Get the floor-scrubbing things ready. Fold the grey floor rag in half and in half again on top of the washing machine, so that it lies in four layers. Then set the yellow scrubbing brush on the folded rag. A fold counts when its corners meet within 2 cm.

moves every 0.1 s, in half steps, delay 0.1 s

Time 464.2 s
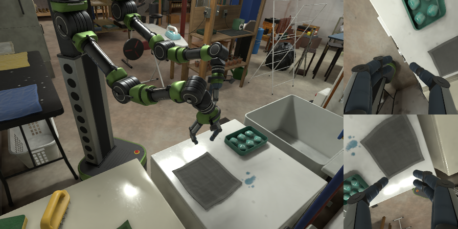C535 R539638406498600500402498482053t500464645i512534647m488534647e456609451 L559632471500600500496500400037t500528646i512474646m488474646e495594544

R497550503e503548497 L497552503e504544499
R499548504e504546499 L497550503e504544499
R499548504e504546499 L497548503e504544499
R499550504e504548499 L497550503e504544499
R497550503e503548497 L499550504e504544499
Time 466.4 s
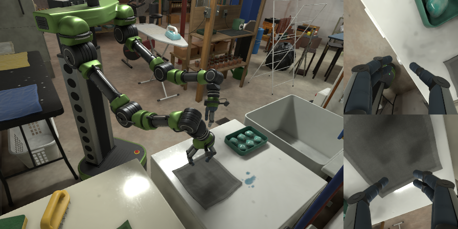C535 R539669406498600500402498482051t500465646i512533647m488533647e456641451 L559663471500600500496500400037t500528646i512474646m488474646e495626544

R497512503t500502500i500499500m500499500
R499514501t500506499i500496499m500496499
R499514501t500502500i500498500m500498500
R500512503t500505499i500496500m500496500
R499512504t500500501i500499500m500499500
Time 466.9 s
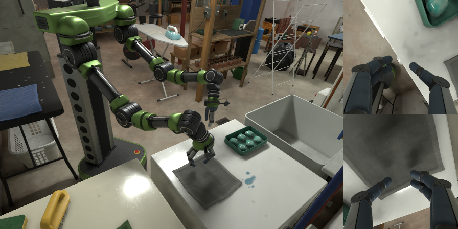C535 R539671406498600500402498482038t500472645i512528646m488528646e456642452 L559663471500600500496500400037t500528646i512474646m488474646e495626544

R499512504m500499500
R497512503t500499500
R497512503
R499512501
R499510501
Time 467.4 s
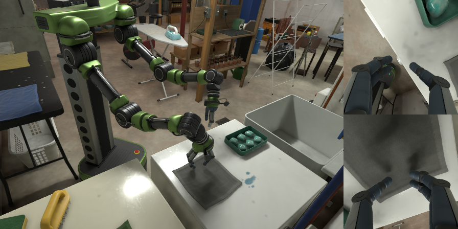C535 R539674406498600500402498482037t500473646i512527646m488526646e455643452 L559663471500600500496500400037t500528646i512474646m488474646e495626544

R500510503
R499510504
R499512504
R497512503
R499512501
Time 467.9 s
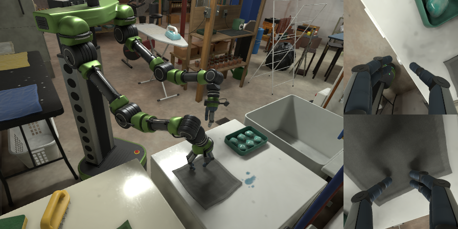C535 R539677406498600500402498482036t500473645i512527646m488526646e455644452 L559663471500600500496500400037t500528646i512474646m488474646e495626544

R499510501
R499510501
R497512503
R497514503
R499498501t500499501i500500501
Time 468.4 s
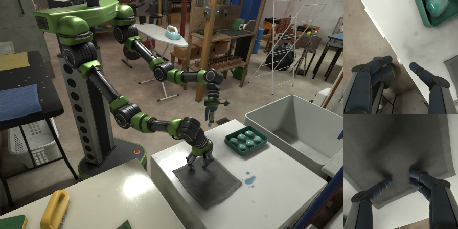C535 R539679406499600499402499482036t500473645i512527646m488526646e455644453 L559663471500600500496500400037t500528646i512474646m488474646e495626544

hold
hold
hold
Rm500500501
hold
